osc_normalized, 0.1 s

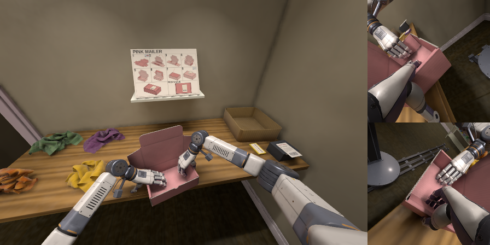R 546 -119 857, 6 -20 -98, -25 95 -21, 35, tips 15 22 125, 21 72 125, 4 73 125, -12 70 122, -28 72 109. L 504 102 817, 2 -2 -100, -2 100 -2, 96, tips 15 37 106, 21 -129 107, 4 -131 108, -12 -131 104, -31 -125 84. Base. Camera 133 -15 1461, 82 -14 -55, -17 -98 0

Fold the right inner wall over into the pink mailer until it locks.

[0.004, -0.009, 0.000, 0.000, 0.000, 0.000, 1.00, 0.006, 0.050, -0.023, -0.003, -0.030, -0.009, 0.000, -0.020, -0.007, 0.000, -0.009, -0.006, 0.000, 0.000, 0.000, 0.000, 0.000, 0.000, 0.000, 0.000, 0.000, -1.00, 0.000, 0.000, 0.000, 0.000, 0.000, 0.000, 0.000, 0.000, 0.000, 0.000, 0.000, 0.000, 0.000, 0.000, 0.000, 0.000, 0.000, 0.000]
